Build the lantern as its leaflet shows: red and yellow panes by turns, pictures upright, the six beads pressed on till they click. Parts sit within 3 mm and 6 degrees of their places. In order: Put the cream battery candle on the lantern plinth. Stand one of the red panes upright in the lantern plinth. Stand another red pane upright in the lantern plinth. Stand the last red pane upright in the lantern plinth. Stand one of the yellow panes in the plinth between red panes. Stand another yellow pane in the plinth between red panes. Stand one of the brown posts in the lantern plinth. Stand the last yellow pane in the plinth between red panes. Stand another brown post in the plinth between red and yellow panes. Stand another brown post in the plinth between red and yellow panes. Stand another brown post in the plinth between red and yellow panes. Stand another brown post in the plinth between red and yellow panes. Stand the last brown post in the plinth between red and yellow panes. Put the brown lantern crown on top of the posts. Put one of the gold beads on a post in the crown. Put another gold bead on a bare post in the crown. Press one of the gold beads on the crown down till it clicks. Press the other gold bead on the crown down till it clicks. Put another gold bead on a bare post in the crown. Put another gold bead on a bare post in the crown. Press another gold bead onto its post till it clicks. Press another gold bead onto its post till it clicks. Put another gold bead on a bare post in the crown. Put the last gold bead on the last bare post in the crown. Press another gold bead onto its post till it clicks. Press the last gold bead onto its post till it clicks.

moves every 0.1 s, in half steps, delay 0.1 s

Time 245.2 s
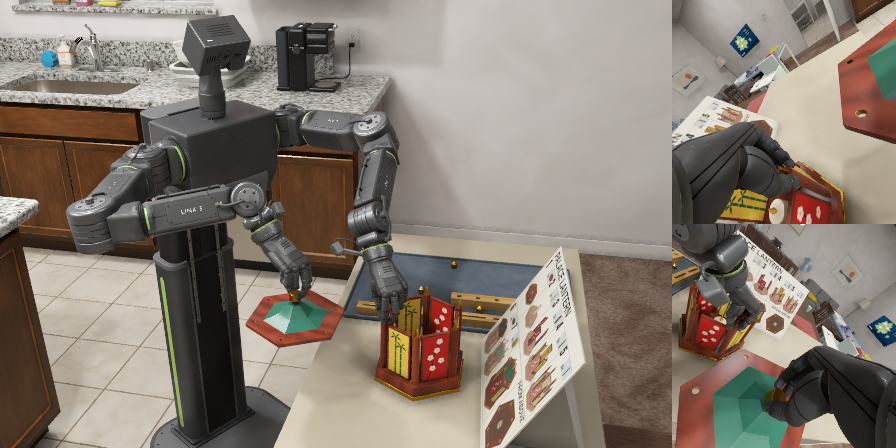C526 R480687555501600500581500441015t515524605i518552605m504552606r492534556l482533550e385650559 L524709564500600497459502591008t513473606i517452607m503453605r492466556l482467550e524642659

hold
hold
hold
Lt500499499i500502499m501500500
Lt500499500i500501500m500501500
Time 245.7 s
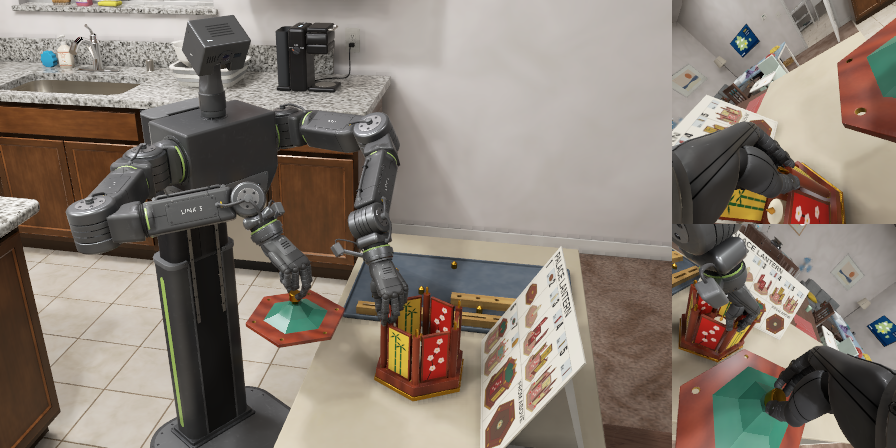C526 R480687555501600500581500441015t515524605i518552605m504552606r492534556l482533550e385650559 L524710564499600497459502591008t513473606i517452607m503453605r492466556l482467550e524643659

Lt500501500i500499500m500499500
Lt500501500i499498500m499498500
Lt500502500i499497500m499497500
L499496504t500502500i499497500m499497500
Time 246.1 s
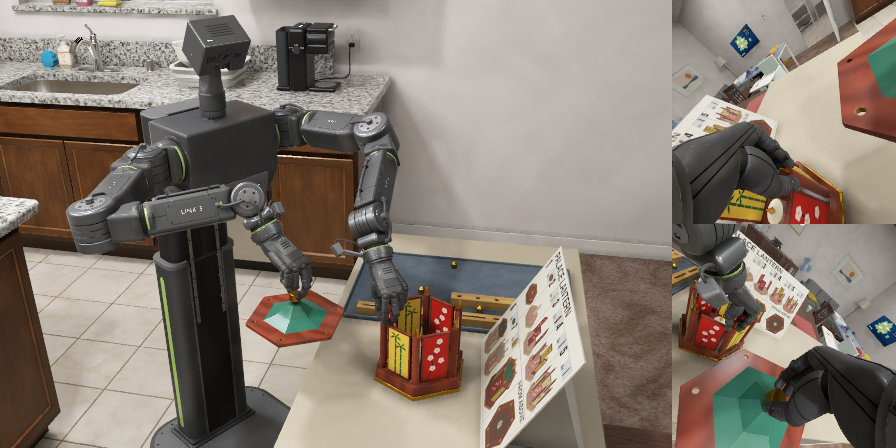C526 R480687555501600500581500441015t515524605i518552605m504552606r492534556l482533550e385650559 L524710564499600497459502591011t513475606i517451607m503452605r492466556l482467550e524643659

Lt500506499i500491499m500492500
L500490503t500508499i502489499m502488500
L500474503t500506499i503491499m502491500
R504496505 L502456507t500503499m503495500
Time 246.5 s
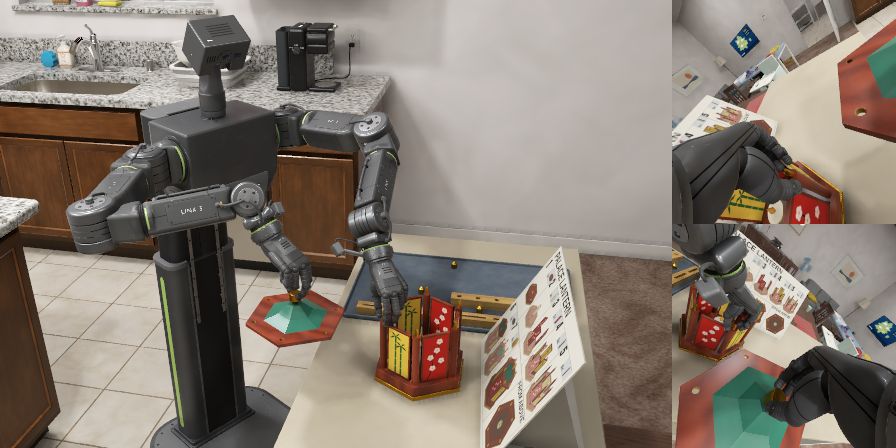C526 R480687555501600500581500441015t515524605i518552605m504552606r492534556l482533550e385650559 L524709564499600497459502591024t512480605i516443606m502444605r492466556l482467550e524643659

R521496508 L508440526500502500500i502499500
R545494517 L519434552501504498500t500499500e527456548
R581490526500498500500e584480501 L532452587503508500500e543458575
R610488533e611472509 L544476614503508500500e554468601
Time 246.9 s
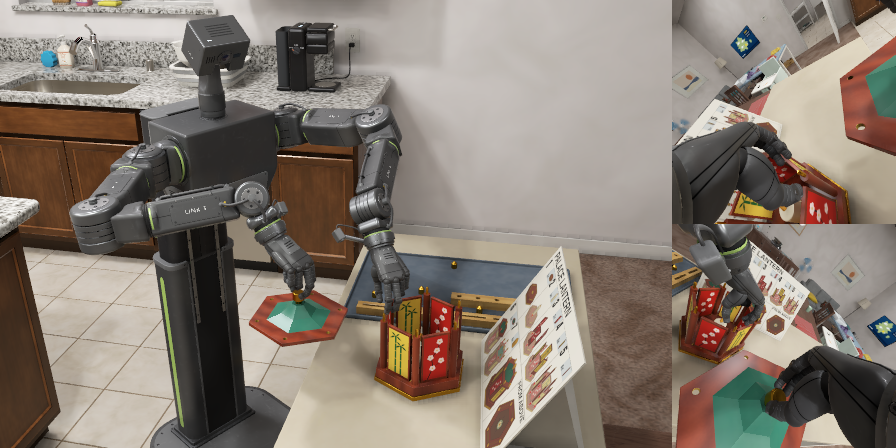C526 R484687556501600500581500441015t515524605i518552605m504552606r492534556l482533550e392649559 L526699569500600497460502592031t512483604i520439606m505439605r492466556l482467550e528635667

R629486538498498499500e630474518 L554494631502510501500e557482616
R638486539497498498500e637486528 L556500635502510501500
R638486539e638492539 L553502635503510500500
R637486538497498498500e637496551 L550502636504510501500
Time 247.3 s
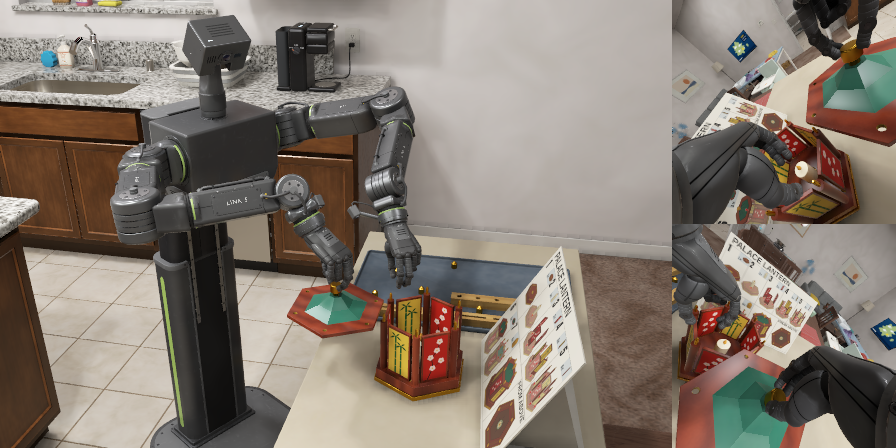C526 R503685561500600500582500442015t515524605i518552605m504552606r492534556l482533550e408646561 L534698587500600497465502594030t513482605i520439606m505439605r492466556l482467550e536633683

R637486538497498498500e639494565 L550502636504510501500
R637486538497498498500 L550502636504510501500
R634492539497498498500 L550504633503510500500
R623500536497498498500 L547504626503510500500
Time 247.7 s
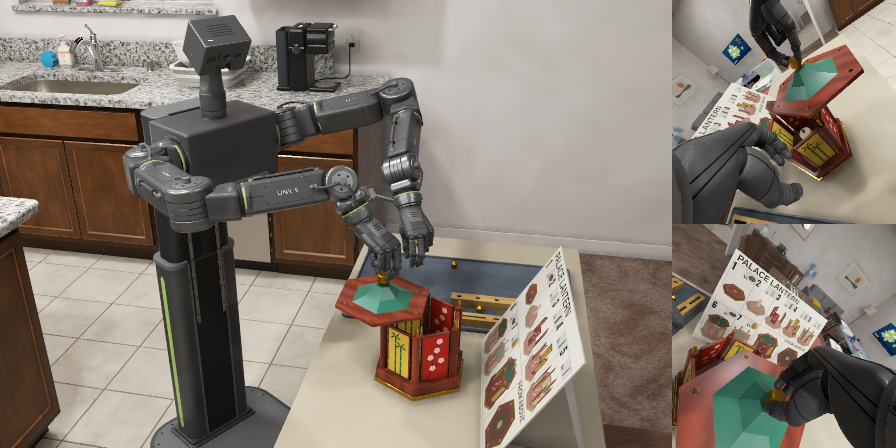C526 R530683568500600499583500444015t515524605i518552605m504552606r492534556l482533550e437645575 L544698613500600499471501596030t513482605i520439606m505439605r492466556l482467550e541634711

R588518526 L539502605503508500500
R549532515 L526502578503506500500
R516530505 L512500544503504500500
hold
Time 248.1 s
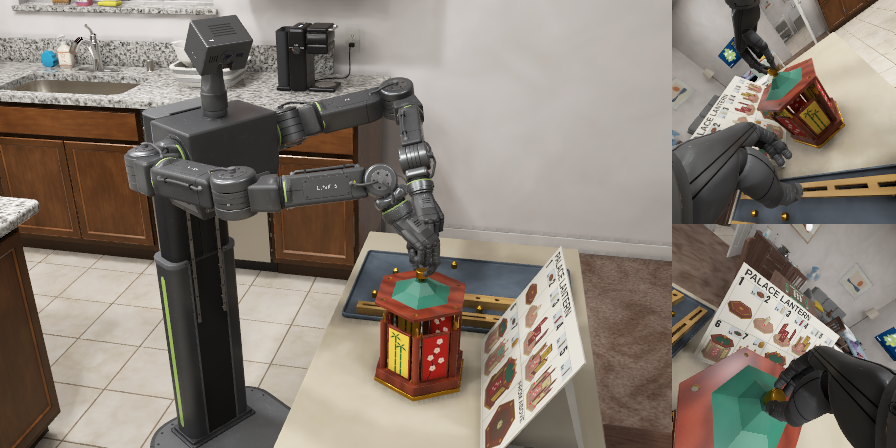C526 R545687572500600499583499444015t515524605i518552605m504552606r492534556l482533550e449648586 L551699630500600499475501597030t513482605i520439606m505439605r492466556l482467550e540638726

hold
L499498502
hold
hold
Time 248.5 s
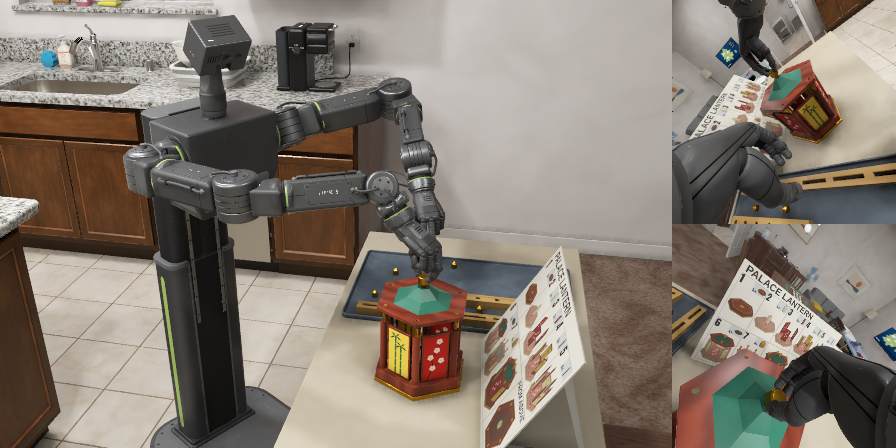C526 R545688572501600498583498444015t515524605i518552605m504552606r492534556l482533550e449648586 L551699631500600500476500597030t513482605i520439606m505439605r492466556l482467550e540639727

hold
hold
R492496497 L492498497
hold
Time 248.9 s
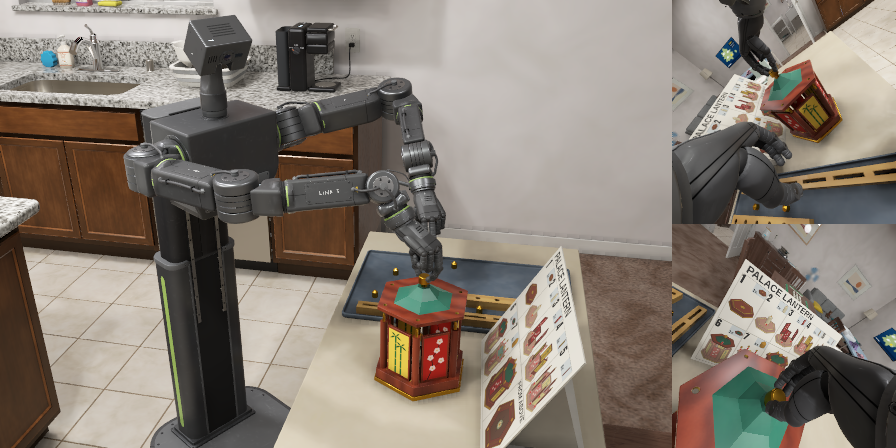C526 R545688572501600498583498444015t515524605i518552605m504552606r492534556l482533550e449648586 L551699631500600500476500597030t513482605i520439606m505439605r492466556l482467550e540639727

hold
hold
hold
R494500501501498498500
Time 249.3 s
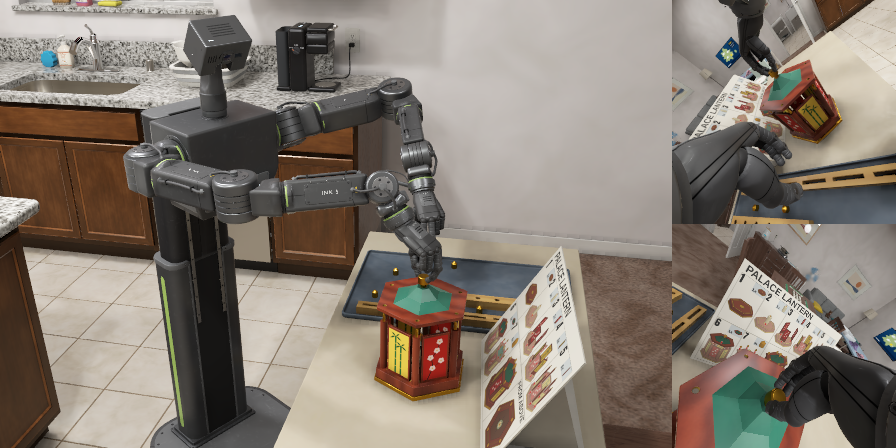C526 R545688572501600498583498444015t515524605i518552605m504552606r492534556l482533550e449648586 L551699631500600500476500597030t513482605i520439606m505439605r492466556l482467550e540639727

R493504500
R493510500
R493512500
R494512501
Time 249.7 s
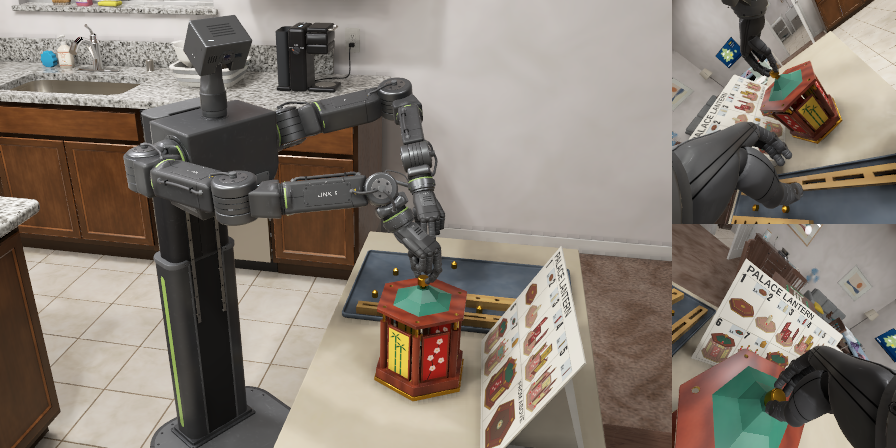C526 R545689571502600499583498445015t515524605i518552605m504552606r492534556l482533550e448649585 L551699631500600500476500597030t513482605i520439606m505439605r492466556l482467550e540639727

R494510501
R496510499
R496510499
R497510500
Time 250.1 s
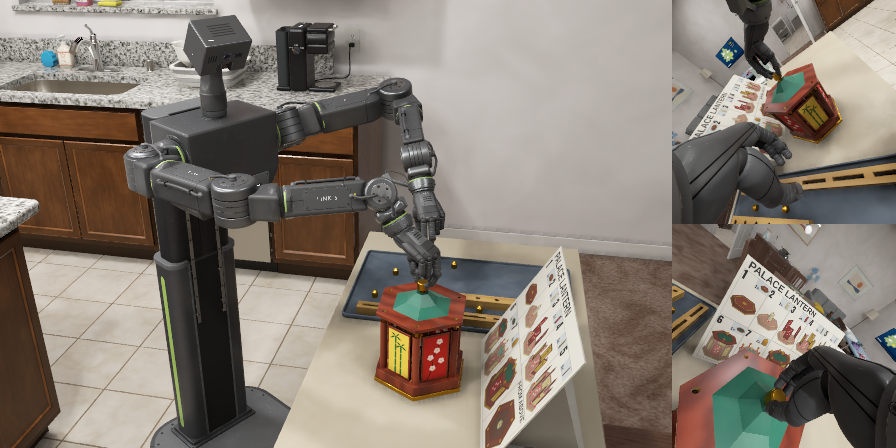C526 R545692571502600499583498445015t515524605i518552605m504552606r492534556l482533550e448650585 L551699631500600500476500597030t513482605i520439606m505439605r492466556l482467550e540639727

R496510502
R496512502
R494512501
hold
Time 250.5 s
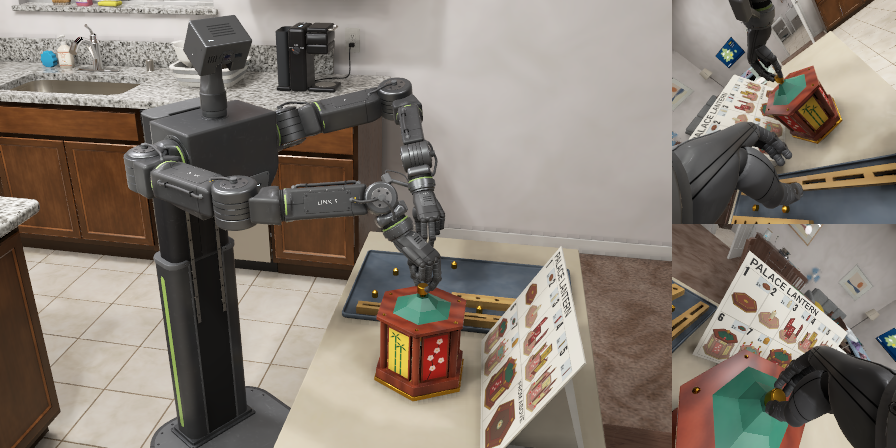C526 R545694571502600499583498445015t515524605i518552605m504552606r492534556l482533550e448652585 L551699631500600500476500597030t513482605i520439606m505439605r492466556l482467550e540639727

hold
hold
Rt497502500i499494498m500500499
Rt499501500i500497499
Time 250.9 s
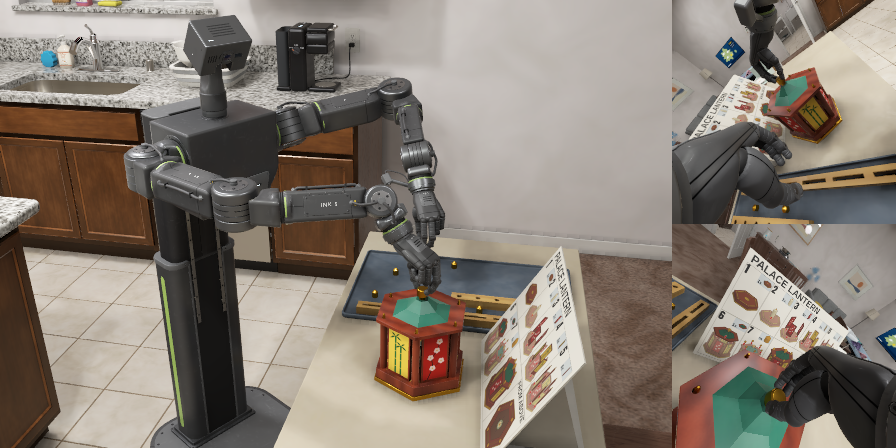C526 R545695571502600499583498445015t515524605i518552605m504552606r492534556l482533550e448652585 L551699631500600500476500597030t513482605i520439606m505439605r492466556l482467550e540639727

Rt501500500i500501500m501500500
R496492502t501500499i500502500m500501500
R496478502t501500499i500503500m500501500
R492464501t500498500i500503500m499502500e497476500
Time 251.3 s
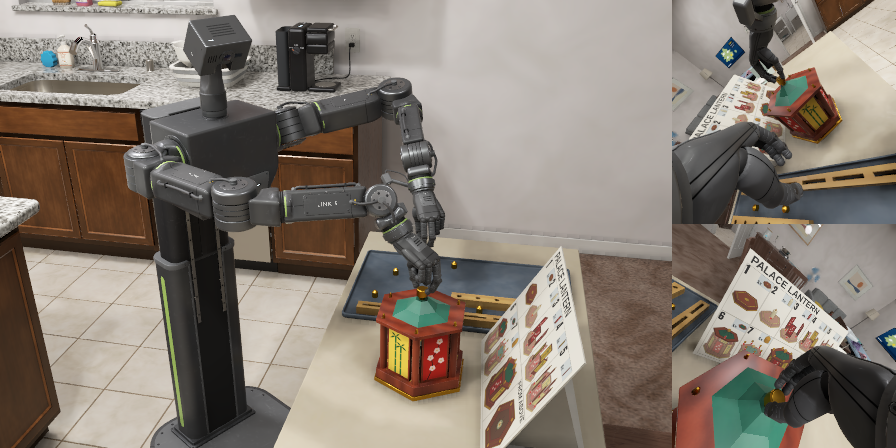C526 R545695571502600499583498445019t515522605i518553605m504554606r492534556l482533550e448652585 L551699631500600500476500597030t513482605i520439606m505439605r492466556l482467550e540639727

R469454501498504499500t499496500i500505500m500506500 Le500494493
R440454500497508498500t499491500i501509500m500511500
R407468500498512496500t498489499i501512500m501513499
R386486499498516496500t498492499m501509499
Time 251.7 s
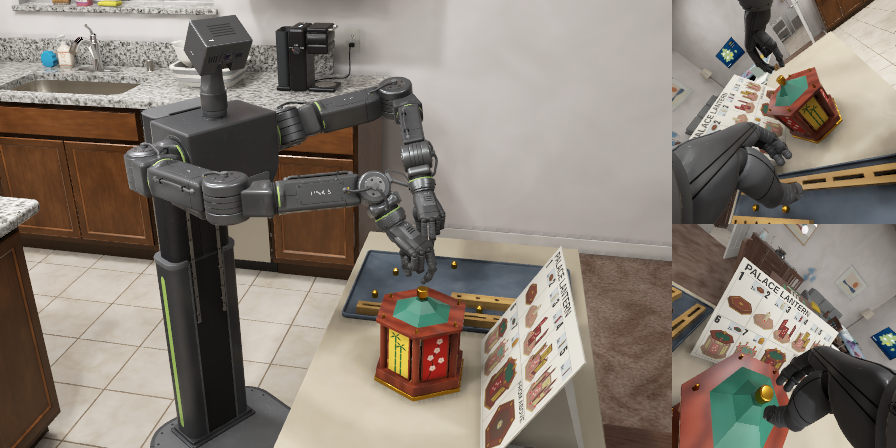C526 R539687572503600497582496443032t514516605i519560605m504561606r492534556l482533550e444647581 L551699631500600500476500597030t513482605i520439606m505439605r492466556l482467550e540638726

R374498500496518495500t499496500e401484432
R373502502496518495500t499499500m501501500e401464445
R375504503496518495500e404450458
R382504503498518496500e412442471
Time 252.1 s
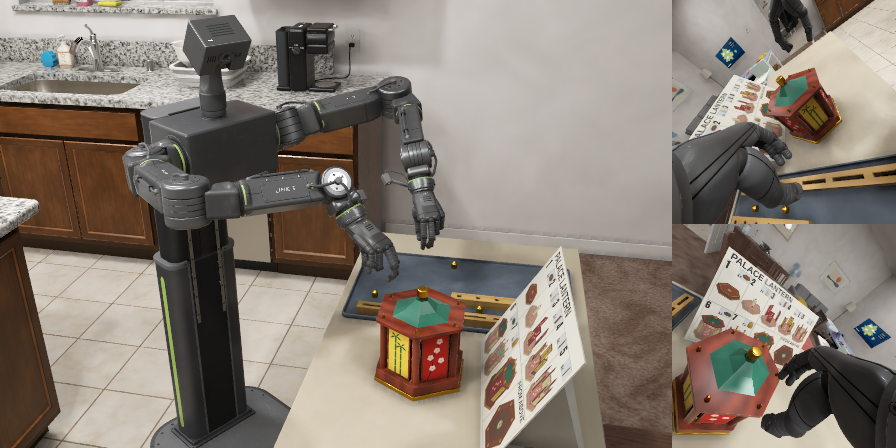C526 R517687571507600494574490434045t513510604i519567605m505568605r492534556l482533550e423641567 L551699631500600500476500597030t513482605i520439606m505439605r492466556l482467550e540638726

R402504504498514499500e433456482
R427502500500510500500e452466491
R457502500e475480496
hold
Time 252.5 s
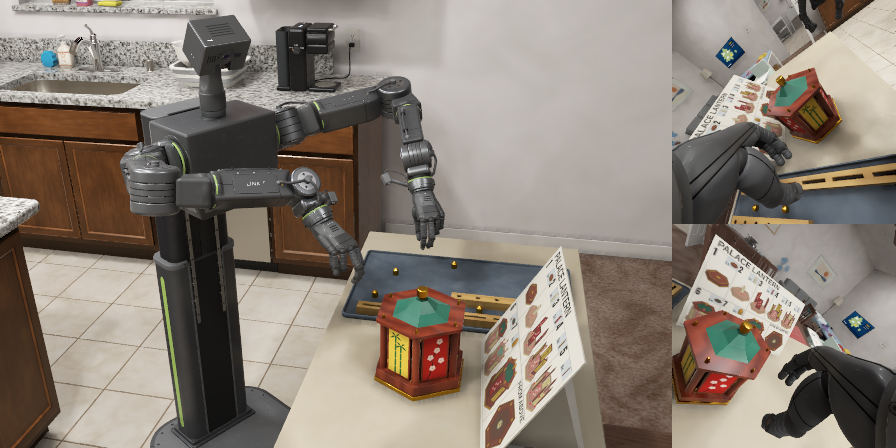C526 R503687572508599492570489429045t513511604i519567605m505568605r492534556l482533550e413634564 L551699631500600500476500597030t513482605i520439606m505439605r492466556l482467550e540638726

hold
hold
hold
hold
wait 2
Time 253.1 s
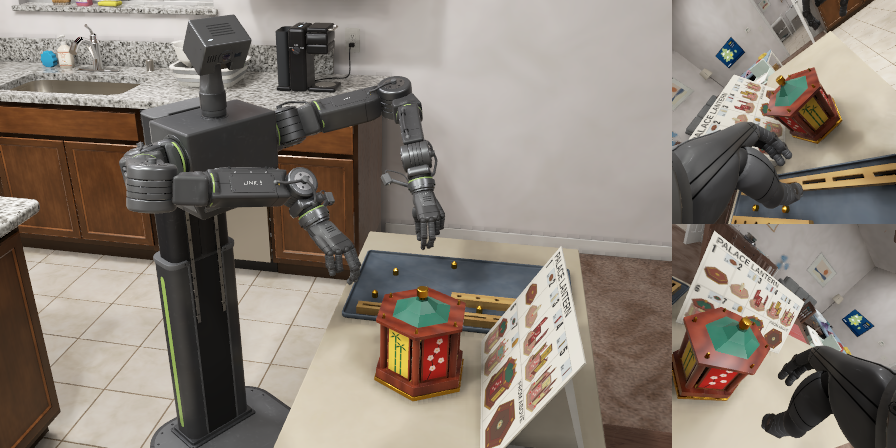C526 R503688572508599493569489429045t513511604i519567605m505568605r492534556l482533550e412634564 L551699631500600500476500597030t513482605i520439606m505439605r492466556l482467550e540638726

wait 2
R499498502 L497498500
Re503504502 Le500504497
Re500508503 L497496500e500510497
R497498500e499514504 Le498518499
Re498518503 Le497524500
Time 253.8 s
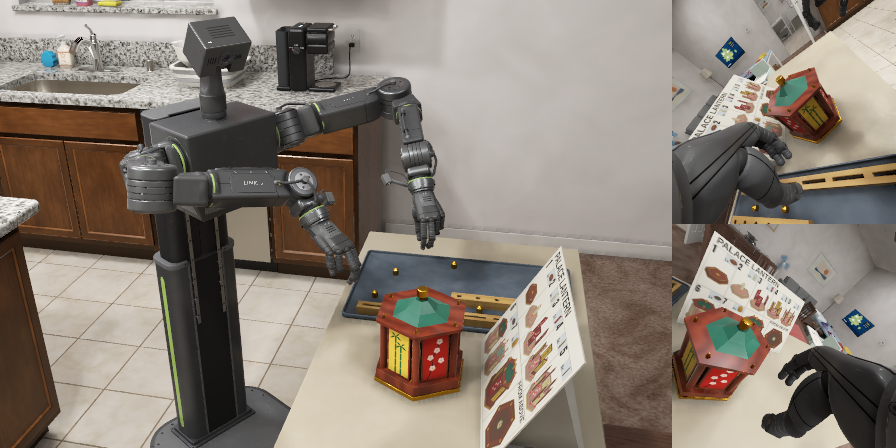C526 R503688572508599493570489429045t513511604i519567605m505568605r492534556l482533550e412634564 L551699631500600500476500597030t513482605i520439606m505439605r492466556l482467550e540638726

R497496500e498522503 Le497528500
Re496524505 Le497530500
Re498528506 Le497534500
Re498530506 Le496536499
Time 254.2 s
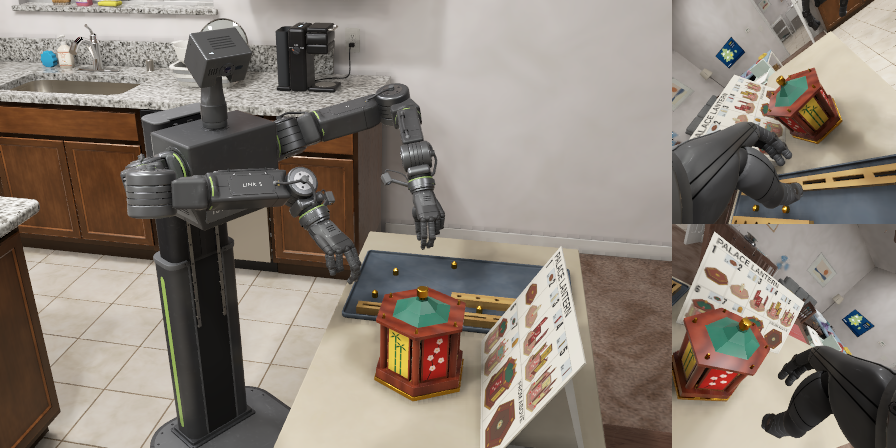C526 R503688572508599493569489429045t513511604i519567605m505568605r492534556l482533550e411639565 L551699631500600500476500597030t513482605i520439606m505439605r492466556l482467550e539644727

R497498500e498530506 Le496536499
Re500530507 L497498500e497534498
Re500528507 Le497532498
R497500500e501524506 Le498526496
